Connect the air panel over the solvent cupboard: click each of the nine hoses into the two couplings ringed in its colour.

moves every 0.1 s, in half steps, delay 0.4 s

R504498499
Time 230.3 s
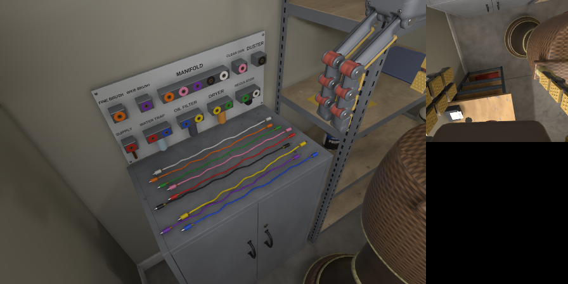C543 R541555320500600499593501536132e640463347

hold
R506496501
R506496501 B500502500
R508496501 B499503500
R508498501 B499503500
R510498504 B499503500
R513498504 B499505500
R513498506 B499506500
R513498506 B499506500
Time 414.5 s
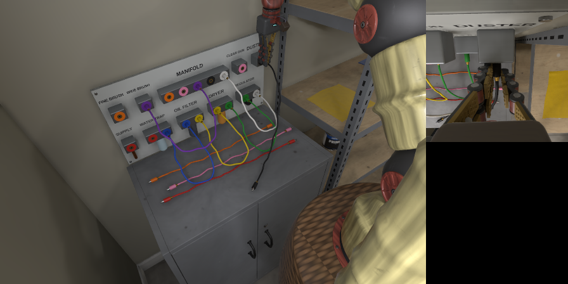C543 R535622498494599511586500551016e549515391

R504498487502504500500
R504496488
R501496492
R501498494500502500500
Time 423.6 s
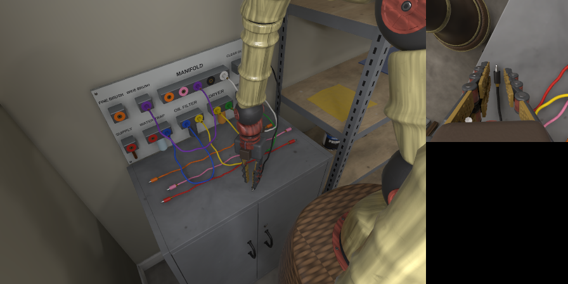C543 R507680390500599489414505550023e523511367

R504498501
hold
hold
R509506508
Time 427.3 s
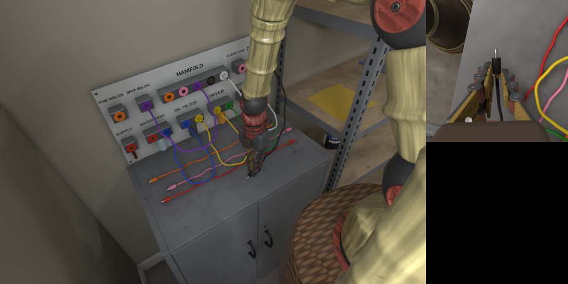C543 R509678404497600491430505571012e527512372

R486454534502540500500
R487454532500540500500
R486454534500540500500
R488454535502540500500
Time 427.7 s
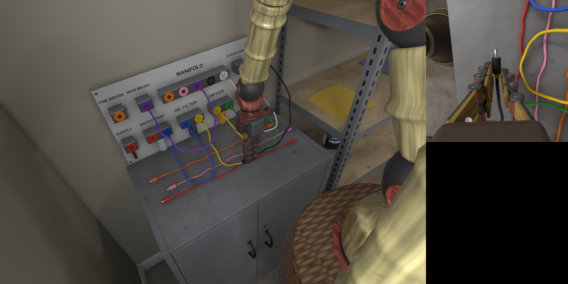C543 R506669412494600493454504589012e529507370

R488454535502540500500
R488452535502538500500
R486454534502538500500
R486454534502540500500
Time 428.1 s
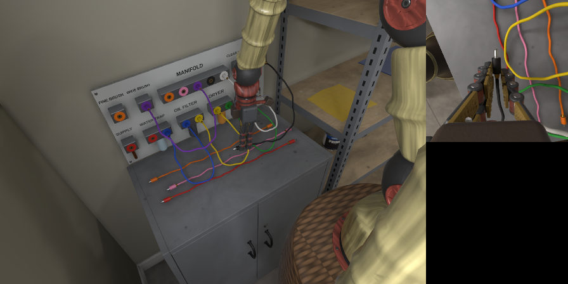C543 R503660420492600495482503598012e530503368

R489454533500540500500
R488452535500540500500
R488454535502540500500
R486454534502540500500
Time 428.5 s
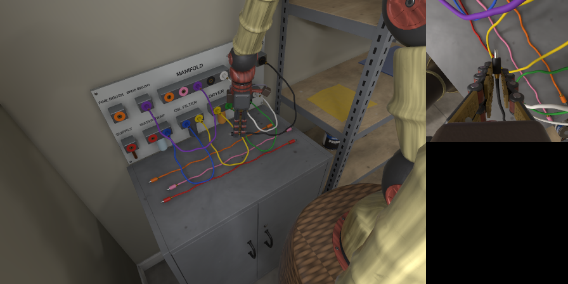C543 R499650427491600499511502599012e530499366

R487454532502538500500
R486452534502538498500
R488454535500540498500
R488454535500540500500
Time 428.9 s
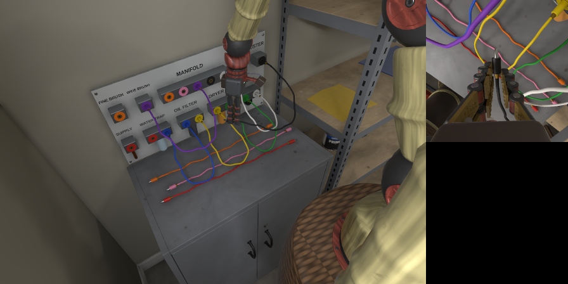C543 R496641435491600502539502592012e531496365

R488454537502540500500
R486454534502538500500
R486456536502536498500
R483466540502532498500
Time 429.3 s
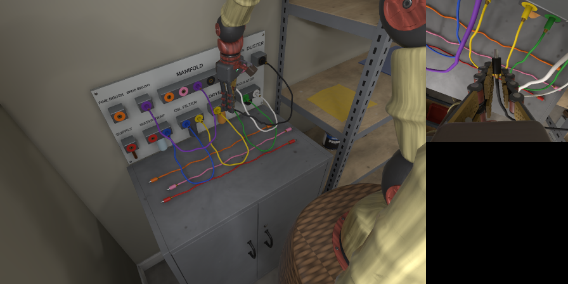C543 R493632442493600505564501577012e530495364

R481476541500526500500
R484484538500518500500
R486490534502510500500
R490494525502504500500
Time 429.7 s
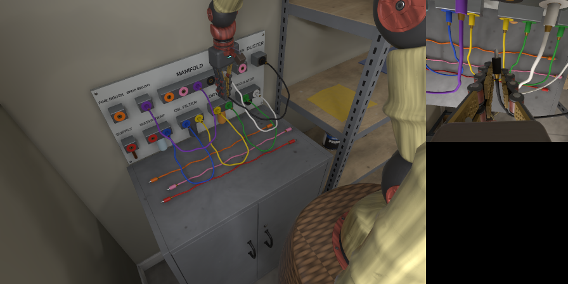C543 R490624449495600507580500560012e529494364

R493498515
hold
hold
R502496498
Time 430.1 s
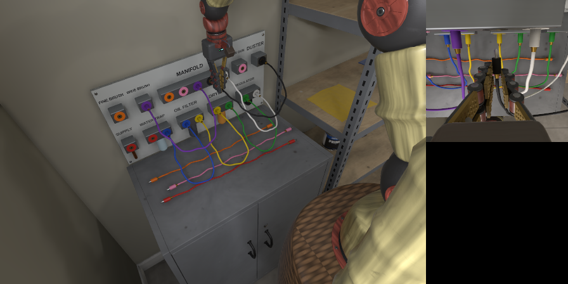C543 R485622458496600508587499550012e526498369

R502496498
hold
R499496504500500502500
R496496510
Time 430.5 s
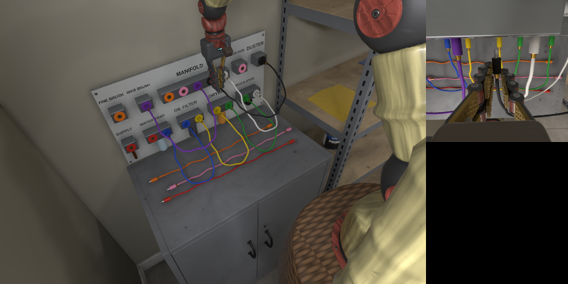C543 R485622459496600508587499550012e526499370

R493494515
R491494519502500502500
R490496521
R493496517
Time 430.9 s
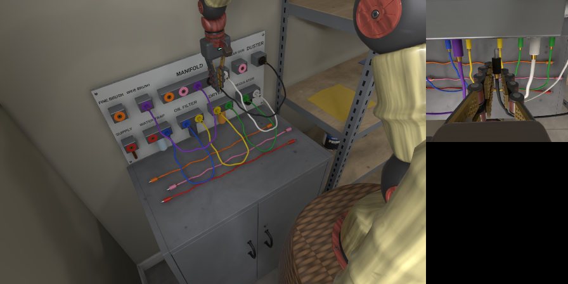C543 R484622460495600508587500550012e525500371

R493492519504500503500
R488488524508500503500
R487488528508500503500
R484486534509500506500
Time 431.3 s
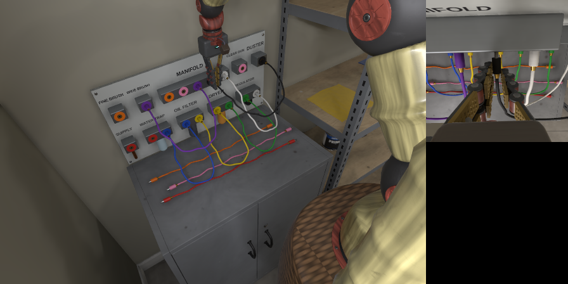C543 R482622464495600507587501550012e524503373

R482484537
R484482534511500506500
Re495490505
R485484530511502506500
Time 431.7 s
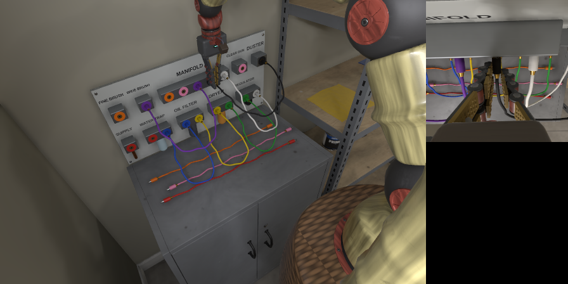C543 R481622466494599508587501550012e523506375

R491486519508502503500
R499490508506502503500
R502492498504502503500
R505494493502502500500
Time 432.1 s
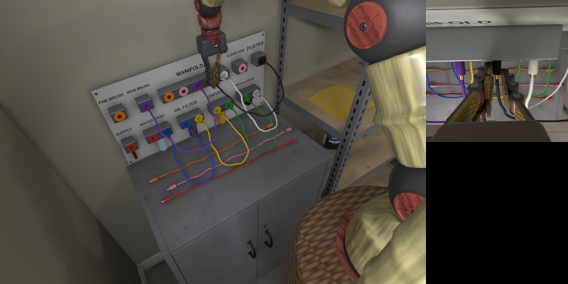C543 R480622466494600508586501550012e522507377

R505494493
hold
hold
R505496497500500500511
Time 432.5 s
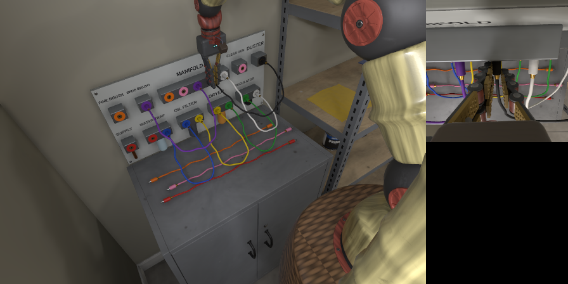C543 R480622466494600508587501550012e523505376

R502496498
hold
hold
R502496498
